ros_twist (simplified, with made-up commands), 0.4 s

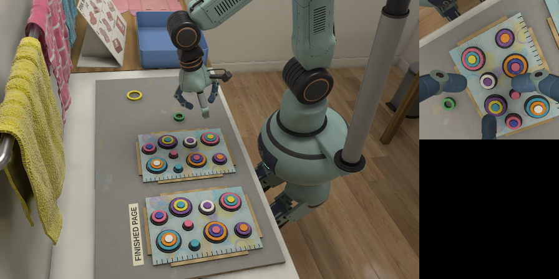R 289 0 192, -26 3 -97, 86 47 -22, 54, tips 0 -35 137, 30 18 136, -30 18 136. Base. Camera 571 775 839, -28 -68 -68, -95 30 9

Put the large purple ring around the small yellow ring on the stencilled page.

twist: {linear: {x: -0.031, y: 0.021, z: -0.002}, angular: {x: 0.01, y: 0.07, z: 0.05}}
gripper: {position: 0.054}
thumb: {thumb_x: 0.000, thumb_y: 0.000, thumb_z: 0.000}
index: {index_x: 0.000, index_y: 0.000, index_z: 0.000}
middle: {middle_x: 0.000, middle_y: 0.000, middle_z: 0.000}
cmd_vel: {linear: {x: 0.000, y: 0.000}, angular: {z: 0.000}}
